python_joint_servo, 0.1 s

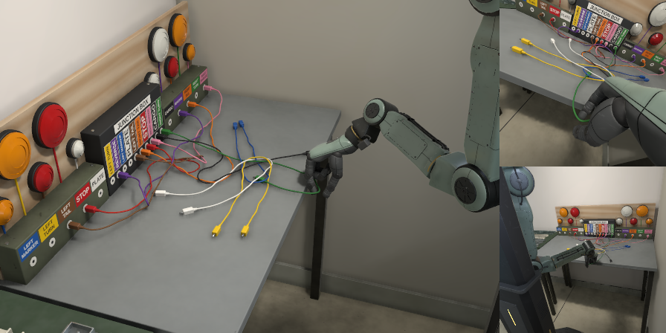R joints 43 -12 110 33 -76 -36, 422 -134 -2, 2 24 -97, 100 -7 0, 6, tips 19 39 149, 21 74 150, 8 53 89, -13 49 79. Torso joints 761. Base. Camera 141 1116 880, 31 -79 -54, -93 -35 -1
arm.servo_j([0.747, -0.217, 1.918, 0.574, -1.323, -0.632])
arm.gripper.move(0.006)
arm.move_thumb(0.019, 0.039, 0.149)
arm.move_index(0.021, 0.074, 0.150)
arm.move_middle(0.008, 0.053, 0.089)
arm.move_ring(-0.013, 0.049, 0.079)
torso.move(0.761)
base.move(0.000, 0.000, 0.000)

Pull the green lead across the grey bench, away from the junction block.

arm.servo_j([0.742, -0.210, 1.911, 0.573, -1.318, -0.628])
arm.move_thumb(0.019, 0.038, 0.149)
arm.move_index(0.020, 0.074, 0.151)
